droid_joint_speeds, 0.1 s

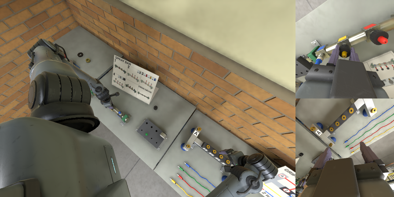R joints 24 -4 -9 76 -3 -101 12, 562 -150 311, 0 0 -100, 0 -100 0, 94. L joints -50 66 -22 93 -15 -18 -116, 41 498 109, 0 0 -100, 13 99 0, 34. Torso joints 786. Base. Camera 183 55 1046, 15 37 -91, 92 -38 0

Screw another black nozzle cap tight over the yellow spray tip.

[0.00, 0.00, 0.00, 0.00, 0.00, 0.00, 0.00, 0.00, 0.04, 0.03, -0.07, 0.00, 0.02, 0.01, -0.26, 0.50, 0.000, 0.000, 0.000, 0.00]
